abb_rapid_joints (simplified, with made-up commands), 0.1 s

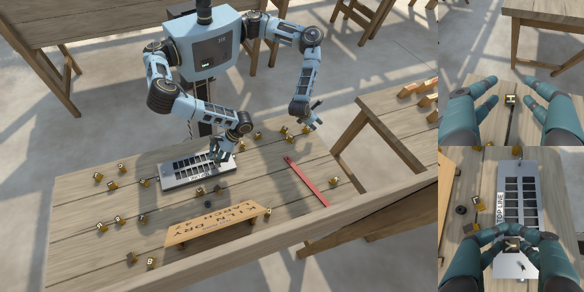R joints 102 21 -123 92 -86 94 79, 450 -195 966, -11 -53 -84, -98 21 -1, 0, tips 19 -10 128, 19 6 127, -19 19 131, -19 -20 131. L joints 93 35 -118 87 -112 97 54, 511 330 949, 2 67 -74, 100 -2 0, 42, tips 19 29 131, 19 -29 131, -19 -29 131, -19 29 131. Torso joints 760. Base. Camera 882 -415 1791, -48 27 -84, 51 86 -1
T_ROB_R: MoveAbsJ [102.3,20.9,-122.7,92.4,-85.8,94.1,78.8], v10, fine, tool0;
T_ROB_R: g_MoveTo 0.0;
T_ROB_R: Set_thumb [18.6,-10.2,128.0];
T_ROB_R: Set_index [18.6,5.6,126.7];
T_ROB_R: Set_middle [-18.6,19.2,131.3];
T_ROB_R: Set_ring [-18.6,-19.9,131.1];
T_ROB_L: MoveAbsJ [92.9,35.3,-118.3,87.1,-112.3,96.8,54.1], v10, fine, tool0;
T_ROB_L: g_MoveTo 41.7;
T_ROB_L: Set_thumb [18.6,28.9,131.2];
T_ROB_L: Set_index [18.6,-29.0,131.3];
T_ROB_L: Set_middle [-18.6,-29.0,131.2];
T_ROB_L: Set_ring [-18.6,29.1,131.2];
Set_torso [760.4];
Set_base [0.0,0.0,0.0];

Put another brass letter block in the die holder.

T_ROB_R: MoveAbsJ [99.6,20.0,-123.7,90.6,-87.0,92.4,79.3], v150, fine, tool0;
T_ROB_R: Set_thumb [18.6,-10.0,127.9];
T_ROB_R: Set_index [18.6,5.2,126.3];
T_ROB_R: Set_middle [-18.6,5.4,126.3];
T_ROB_R: Set_ring [-18.6,-5.7,126.1];
T_ROB_L: MoveAbsJ [92.9,35.4,-118.4,87.3,-112.4,96.8,54.2], v10, fine, tool0;
T_ROB_L: Set_thumb [18.6,29.3,130.5];
T_ROB_L: Set_index [18.6,-29.3,131.3];
T_ROB_L: Set_middle [-18.6,-29.3,131.3];
T_ROB_L: Set_ring [-18.6,28.5,131.1];
Set_base [-0.1,-0.1,0.0];
